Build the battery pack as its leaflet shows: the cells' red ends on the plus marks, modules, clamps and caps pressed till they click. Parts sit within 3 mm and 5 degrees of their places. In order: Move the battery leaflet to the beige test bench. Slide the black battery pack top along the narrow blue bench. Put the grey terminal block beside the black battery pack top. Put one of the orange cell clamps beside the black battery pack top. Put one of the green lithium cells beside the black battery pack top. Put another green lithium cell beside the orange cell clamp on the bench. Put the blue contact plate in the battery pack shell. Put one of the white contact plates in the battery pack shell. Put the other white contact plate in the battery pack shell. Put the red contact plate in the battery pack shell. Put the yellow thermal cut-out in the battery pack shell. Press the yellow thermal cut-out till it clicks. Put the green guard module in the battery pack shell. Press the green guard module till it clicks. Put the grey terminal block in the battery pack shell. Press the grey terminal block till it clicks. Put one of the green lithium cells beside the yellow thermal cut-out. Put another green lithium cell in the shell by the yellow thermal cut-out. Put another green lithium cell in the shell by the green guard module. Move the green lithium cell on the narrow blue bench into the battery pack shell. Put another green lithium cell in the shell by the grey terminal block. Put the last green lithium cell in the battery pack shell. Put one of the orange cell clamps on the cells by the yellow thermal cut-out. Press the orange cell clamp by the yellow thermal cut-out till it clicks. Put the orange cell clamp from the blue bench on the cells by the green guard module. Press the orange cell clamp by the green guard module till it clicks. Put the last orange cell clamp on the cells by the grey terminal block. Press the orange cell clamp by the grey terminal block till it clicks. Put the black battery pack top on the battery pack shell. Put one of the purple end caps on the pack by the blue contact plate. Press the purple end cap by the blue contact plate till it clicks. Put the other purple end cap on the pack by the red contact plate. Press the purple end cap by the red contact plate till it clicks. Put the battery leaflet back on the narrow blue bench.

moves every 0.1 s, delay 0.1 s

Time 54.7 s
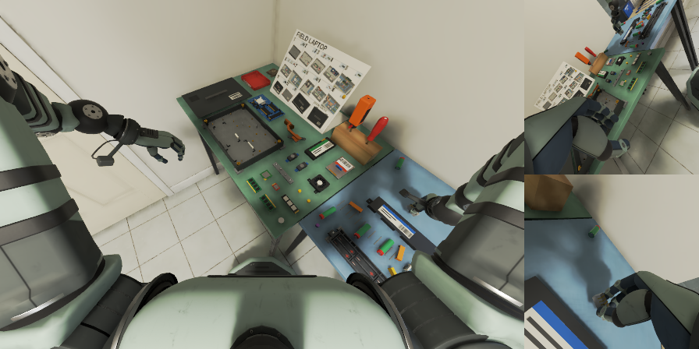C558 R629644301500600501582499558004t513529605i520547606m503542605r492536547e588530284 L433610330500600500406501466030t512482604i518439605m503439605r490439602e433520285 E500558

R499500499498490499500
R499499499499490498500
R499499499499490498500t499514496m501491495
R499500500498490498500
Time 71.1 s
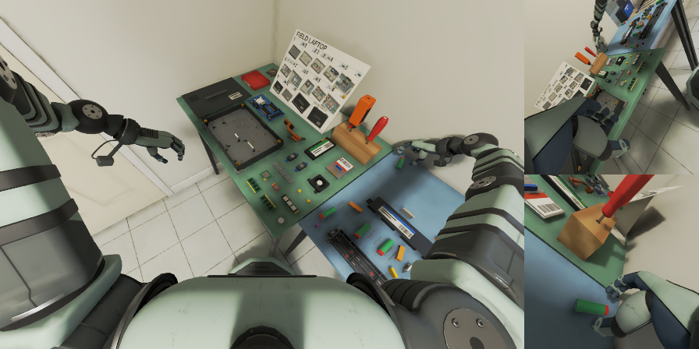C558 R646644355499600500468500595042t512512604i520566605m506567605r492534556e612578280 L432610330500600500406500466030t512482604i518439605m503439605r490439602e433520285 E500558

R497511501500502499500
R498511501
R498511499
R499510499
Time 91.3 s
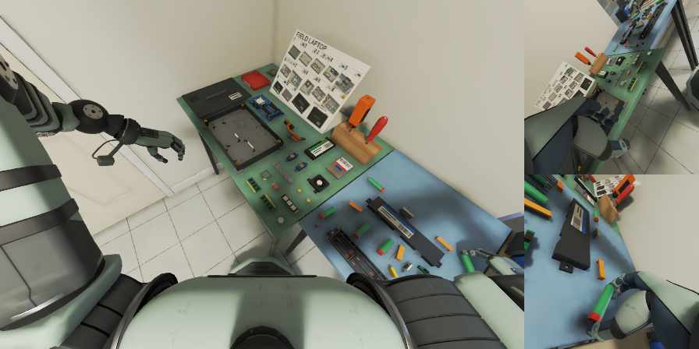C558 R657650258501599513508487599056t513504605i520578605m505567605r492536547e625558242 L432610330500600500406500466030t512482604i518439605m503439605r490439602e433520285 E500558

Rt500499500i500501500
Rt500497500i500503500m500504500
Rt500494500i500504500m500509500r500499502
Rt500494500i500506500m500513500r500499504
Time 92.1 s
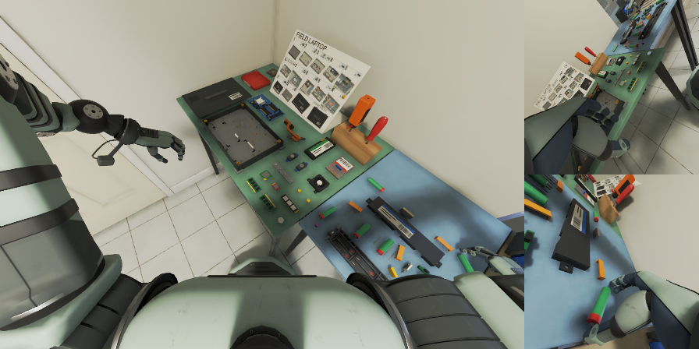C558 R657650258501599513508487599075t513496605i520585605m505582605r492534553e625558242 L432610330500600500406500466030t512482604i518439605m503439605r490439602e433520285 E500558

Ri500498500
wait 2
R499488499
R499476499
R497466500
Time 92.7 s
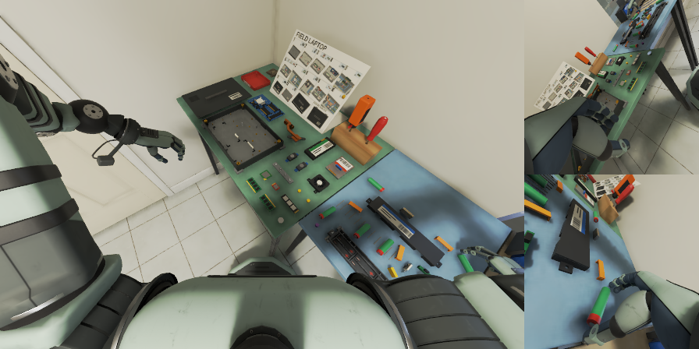C558 R657649258501599513508487599074t513496605i520582605m505582605r492533555e625557242 L432610330500600500406500466030t512482604i518439605m503439605r490439602e432520286 E500558

R493464503500498500500e490472505
R480468515500492499500r500500501e486466508
R465474528500485499500e482466516
R455481536499481498500e479467521
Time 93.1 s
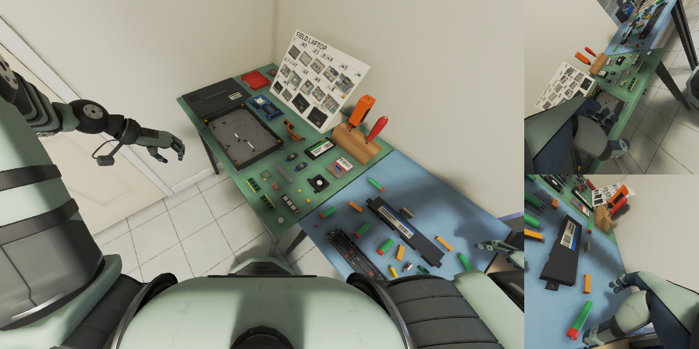C558 R653635261501599513503487599074t513496605i520582605m505582605r492533555e621545245 L432610330500600500406500466030t512482604i518439605m503439605r490439602e433520286 E500558

R451486540499479498500e477470525
R449487541499479498500
R449487540499479499500
R450487541499479499500
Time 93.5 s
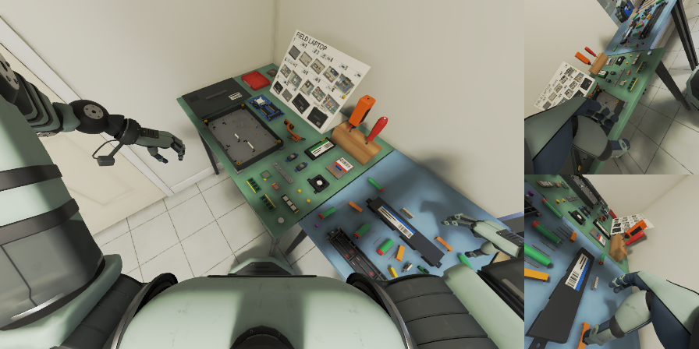C558 R634629278500599511474489596074t513496605i520582605m505582605r492533556e611533256 L433610330500600500406500466030t512482604i518439605m503439605r490439602e433521285 E500558

R449487541498479499500
R449488541498479499500
R449488541498479499500
R449487541498478499500
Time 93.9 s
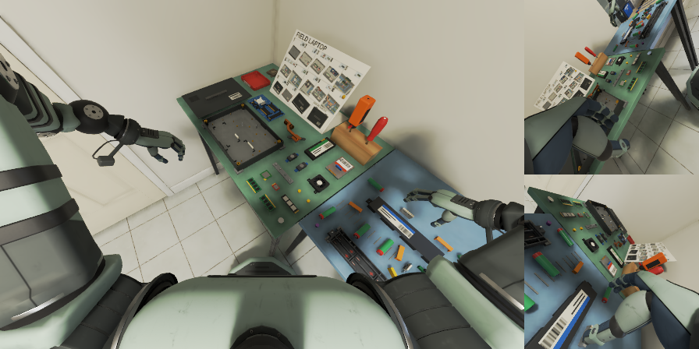C558 R613624295499600508446492584074t513496605i520582605m505582605r492533556e597525270 L433610330500600500406500466030t512482604i518439605m503439605r490439602e433520285 E500558

R449487541498478499500
R450487540498479499500
R450488540498480499500
R451488540498480499500
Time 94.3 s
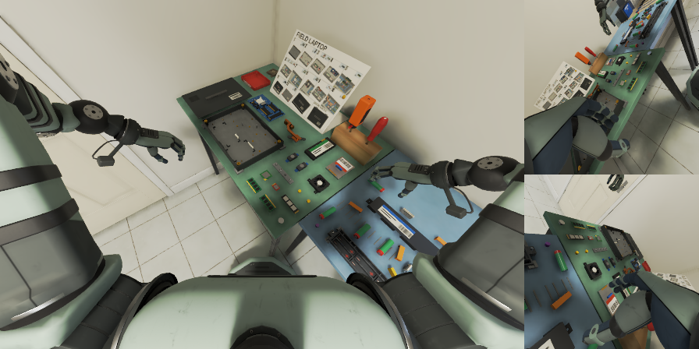C558 R591619313499600504422496563074t513496605i520582605m505582605r492533556e581522280 L433610330500600500406500466030t512482604i518439605m503439605r490439602e433520285 E500558

R452488538498480499500
R461490531498483499500
R472492522499488499500
R486496511499494500500
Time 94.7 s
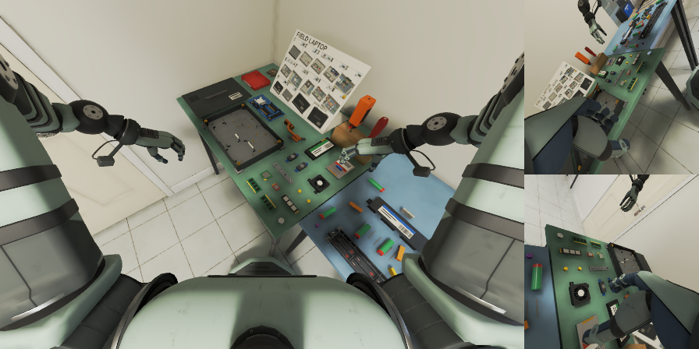C558 R572615328500600500408500539074t513496605i520583605m505582605r492533556e569522286 L433610330501600500406501466030t512482604i518439605m503439605r490439602e433520285 E500558

R495498503
hold
hold
hold
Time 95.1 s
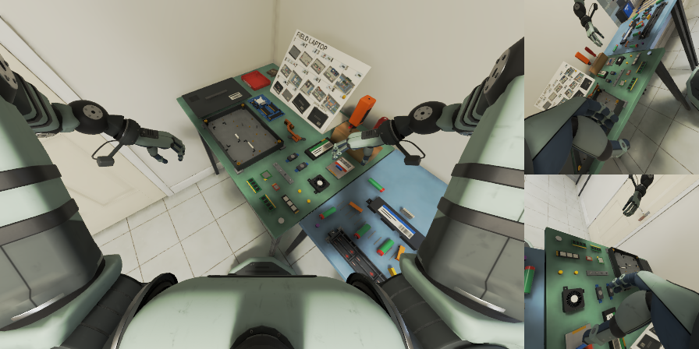C558 R568614332500600499406500534074t513496605i520583605m505582605r492533556e568523287 L433610330501600500406501466030t512482604i518439605m503439605r490439602e433520285 E500558

hold
R501500499
R502500498
hold
hold
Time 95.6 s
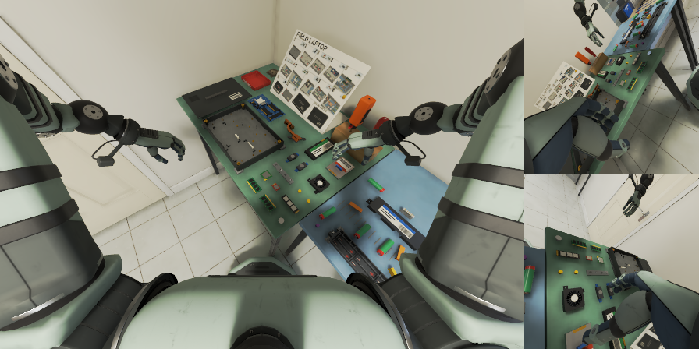C558 R569614331500600500406500534074t513496605i520583605m505582605r492533556e568523287 L433610330501600500406501466030t512482604i518439605m503439605r490439602e433520285 E500558

hold
B500500499
B499500492
B497500479
B495500464
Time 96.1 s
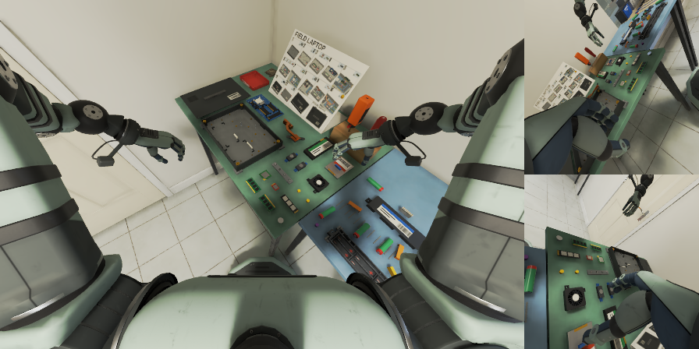C558 R569614331500600499406500534074t513496605i520583605m505582605r492533556e568523288 L433610330501600500406501466030t512482604i518439605m503439605r490439602e433520284 E500558

B493501450
B491501439
B490501431
B490501426
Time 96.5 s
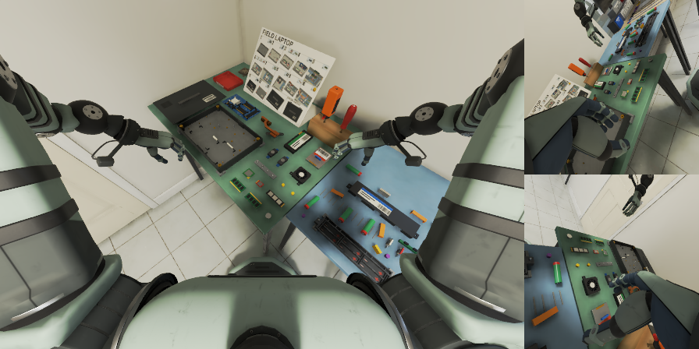C558 R569614331500600499406500534074t513496605i520583605m505582605r492533556e566523289 L433610330501600500406501466030t512482604i518439605m503439605r490439602e432520283 E500558

B490501425
B490501428
B491501434
B492501444
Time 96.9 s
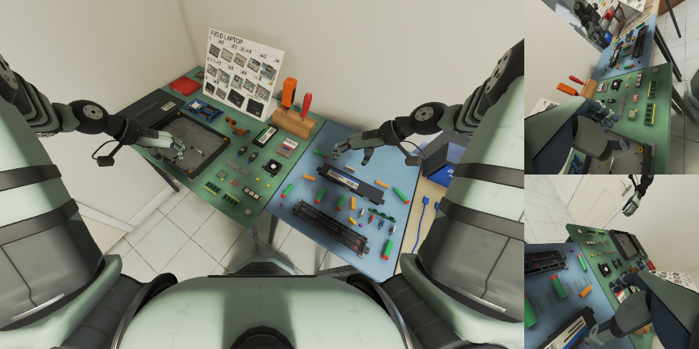C558 R569614331500600500406500534074t513496605i520583605m505582605r492533556e566523289 L433610330500600500406500466030t512482604i518439605m503439605r490439602e431520284 E500558

B494501456
B496500470
B498500486
R499500500 B499500491
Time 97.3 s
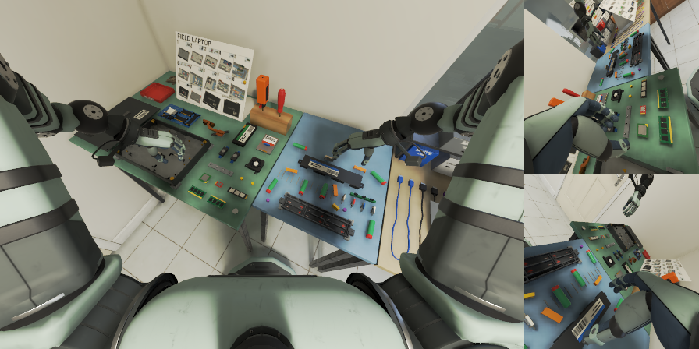C558 R569614332500600500406500534074t513496605i520583605m505582605r492533556e567523288 L433610330500600500406500466030t512482604i518439605m503439605r490439602e433520285 E500558

B498499483
B496498467
B494497452
B492497440
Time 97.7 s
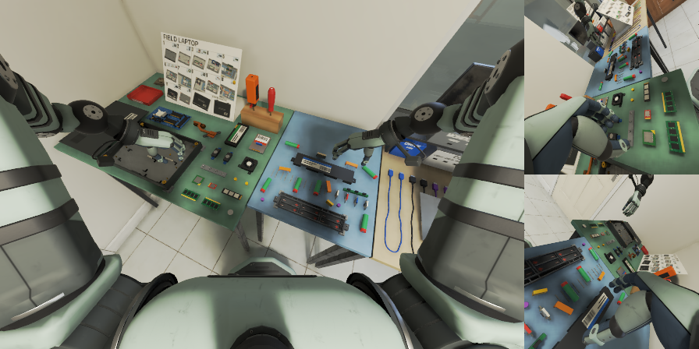C558 R569614331500600499406500534074t513496605i520583605m505582605r492533556e567523288 L433611330501600500406501466030t512482604i518439605m503439605r490439602e433520283 E500558

B491496432
B490496427
B490496425
B490496427
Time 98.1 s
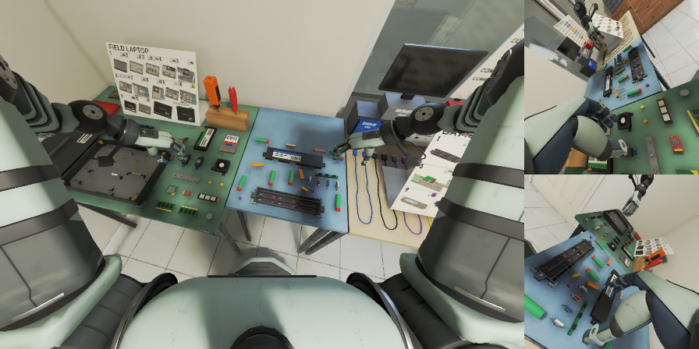C558 R569614331500600500406500534074t513496605i520583605m505582605r492533556e566523290 L433610330500600500406500466030t512482604i518439605m503439605r490439602e431520283 E500558

B492497434
B493497444
B494498455
B496498470
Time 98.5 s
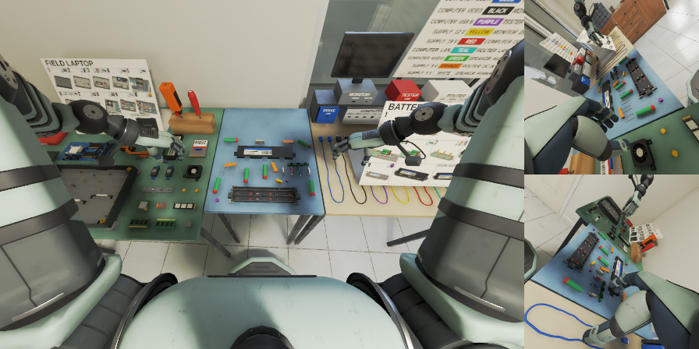C558 R569614332499600500406500534074t513496605i520583605m505582605r492533556e566523289 L433610330500600500406500466030t512482604i518439605m503439605r490439602e432520284 E500558

B498499485
hold
hold
hold
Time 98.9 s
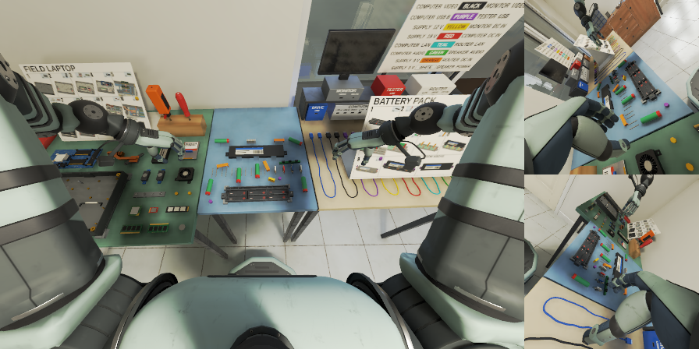C558 R569614332500600500406500534074t513496605i520583605m505582605r492533556e568523287 L433610330500600500406500466030t512482604i518439605m503439605r490439602e433520285 E500558

hold
hold
R490505503500497500500t500501500m500499500
R477512509500493500500t500504500i500496500m500495500
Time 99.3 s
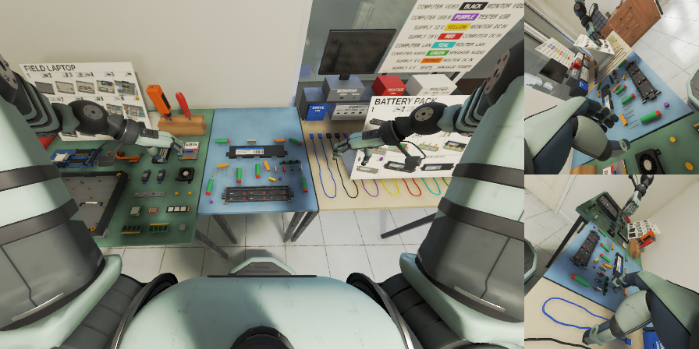C558 R569614332500600500406500534074t513496605i520583605m505582605r492533556e568523287 L433610330501600500406501466030t512482604i518439605m503439605r490439602e433520285 E500558

R463520516500489500500t500508500i500493500m500492500
R454526521500486500500t500510500i500490500m500490500
R449529523500484500500t500511500i500490500m500489500
R448529522500484500500t500511500i500489500m500489500
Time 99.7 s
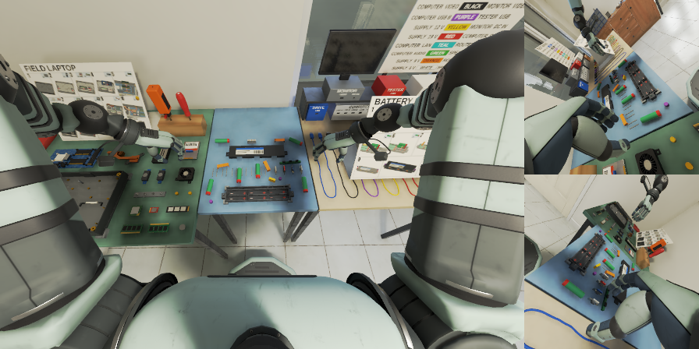C558 R553624339500600499402500517056t513505605i520574606m505573605r492533556e563530294 L433610330500600500406500466030t512482604i518439605m503439605r490439602e433520285 E500558

R453526519500486500500t500510500i500489500m500489500
R461522515501488500500t500510500i500489500m500489500
R477519509501493500500t500510500i500489500m500489500
R492516503t500509500i500494500m500495500
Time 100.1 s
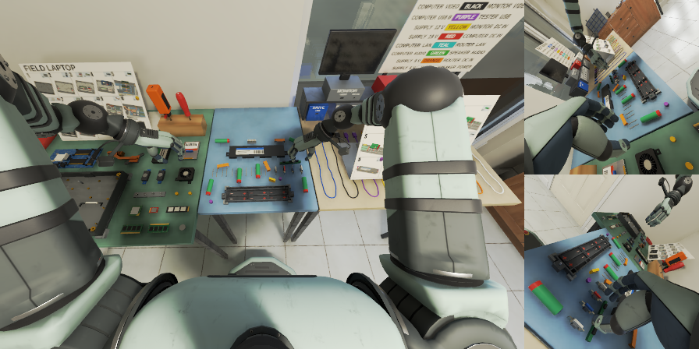C558 R534634347500600499400500498030t513517605i520560606m505559605r492533556e555542302 L433610330501600500406501466030t512482604i518439605m503439605r490439602e434520285 E500558

R500509499t500504500i500495500m500496500
Rt500500499i500498500m500499500
Rt500504499i500496499m500497499r500501499
Rt500501500i500499500m500499500r500501500
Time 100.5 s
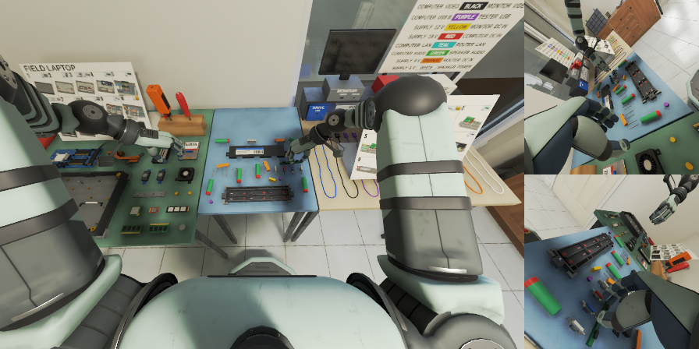C558 R533638347500600499400500498019t513523604i520554606m505554605r492533556e554546304 L433610330501600500406501466030t512482604i518439605m503439605r490439602e433520285 E500558

R500500499t500501500i500499500m500499500
R499505500500500501500t500505499i500498499m500497499r500500499
R497510500t500501500i500501500m500501500r500499500
R497512500m500501500
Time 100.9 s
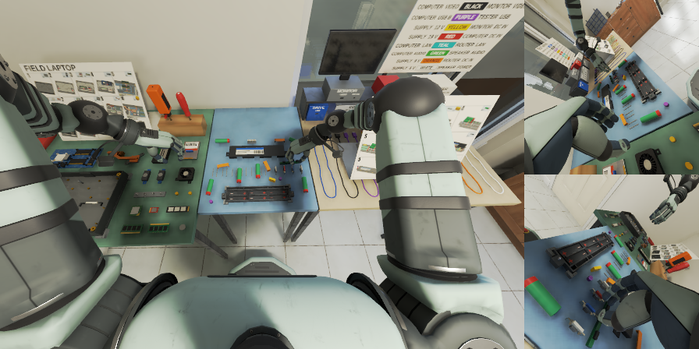C558 R533639348499600499400499498013t513526604i520552605m505552605r492534555e555547305 L433610330501600500406501466030t512482604i518439605m503439605r490439602e433520285 E500558

R497511500r500500501
R498511499
R500511499
R501510499
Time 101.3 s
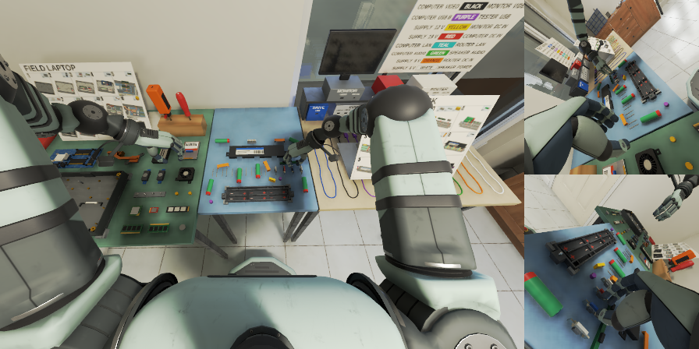C558 R532644348499600499400499498016t513525604i520554605m505553605r492534556e555551306 L433610330501600500406501466030t512482604i518439605m503439605r490439602e433520285 E500558

R501510499
R500510499
R500510499
R500506499
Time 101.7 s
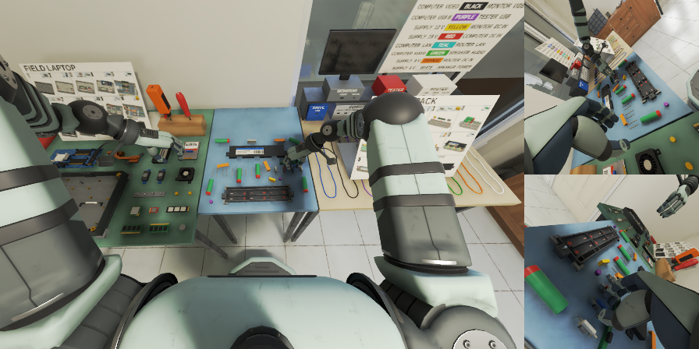C558 R532649348499600499400499498016t513525604i520554605m505553605r492534556e555554307 L433610330501600500406501466030t512482604i518439605m503439605r490439602e433520285 E500558

hold
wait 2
Rt500503500i500496500m500497500
Rt500505500i500495500m500496500
Ri500494500m500496500
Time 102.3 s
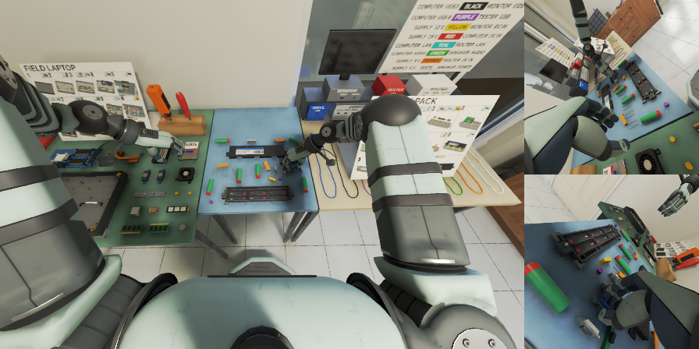C558 R532650348499600499400499498013t513527604i520552606m505552605r492534556e555555307 L433610330501600500406501466030t512482604i518439605m503439605r490439602e433520285 E500558

Rt500504500i500494500m500496500
Rt500504500i500494500m500496500
Rt500504500i500494499m500496500
Rt500504500i500498499m500496500
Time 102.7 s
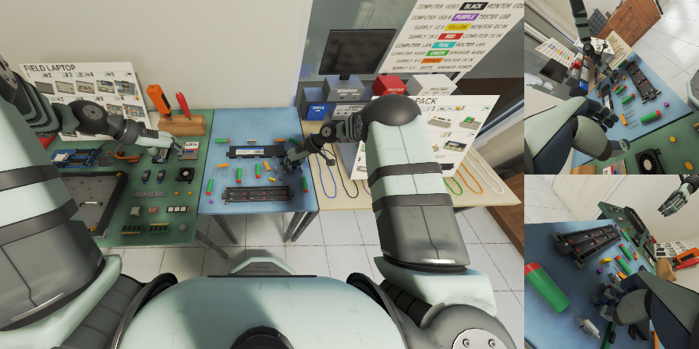C558 R532650348499600499400499498003t513531605i520546606m505547605r492534556e555555307 L433610330501600500406501466030t512482604i518439605m503439605r490439602e433520285 E500558

Rt500499500m500495500
Rt500504498i499496499m500499499r500500499
Rt500510497i498493498m500498498r500500498
Rt501515495i498491497m500496497r500500497
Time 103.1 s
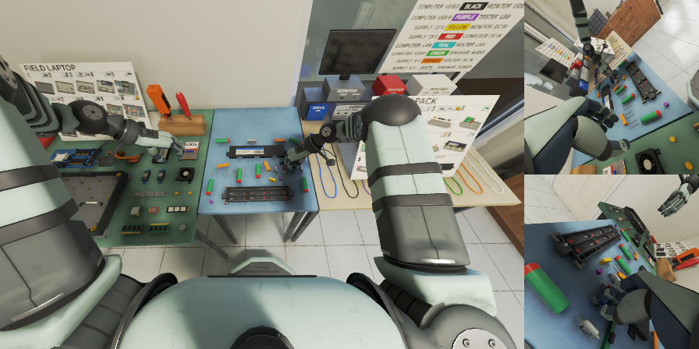C558 R532650348499600499400499498001t513531605i521545606m505545605r492534555e555555307 L433610330501600500406501466030t512482604i518439605m503439605r490439602e434520285 E500558

hold
R501497498t501512495m499494497r500500498
R501491498r500500498
R500484498r500500498
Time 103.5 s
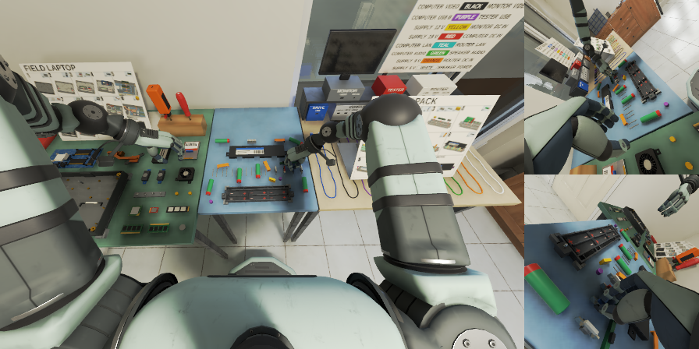C558 R532649348499600499400499498000t513533604i521545606m505546605r492534552e555555307 L433610330501600500406501466030t512482604i518439605m503439605r490439602e433520285 E500558

R498478498
R487479492500500501500m500495497r500500498
R469484485
R454490478
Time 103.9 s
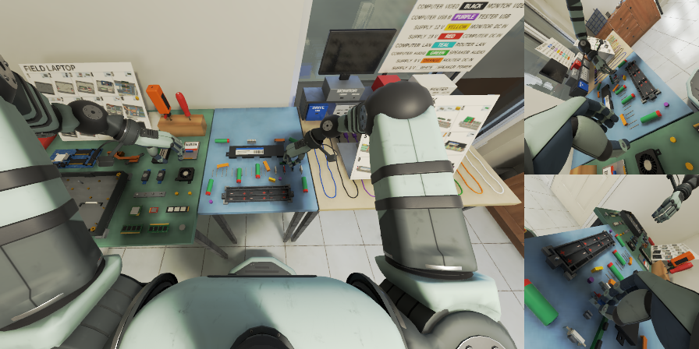C558 R528642346498600499400498498000t512533604i521544606m505546605r492534550e553549305 L433610330500600500406500466030t512482604i518439605m503439605r490439602e433520285 E500558

R448495475t503513495r500501498
R447499475e475485488
R447501474e489486490
R447500474e496488492
